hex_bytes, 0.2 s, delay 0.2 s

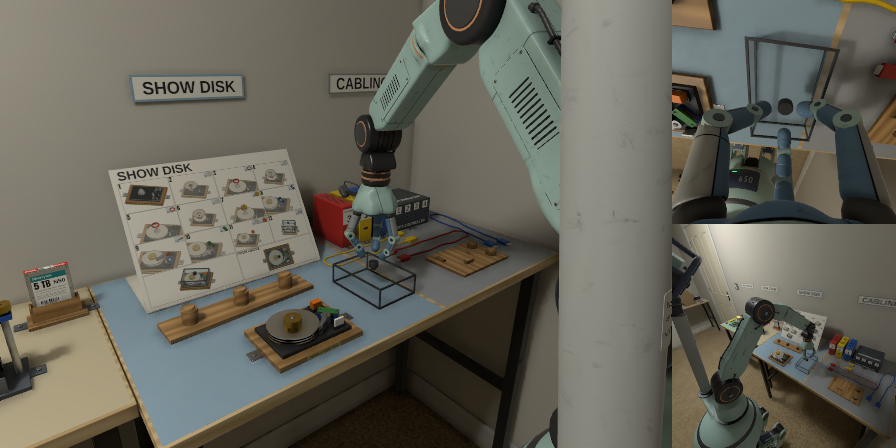R 82 371 842, 0 100 0, 96 0 27, 34, tips 0 -25 146, 21 13 146, -21 13 146. Base. Camera 464, 0 35 94, 100 0 0

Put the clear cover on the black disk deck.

8017FD7FC800800800C2B800800800800800800800800800800800800
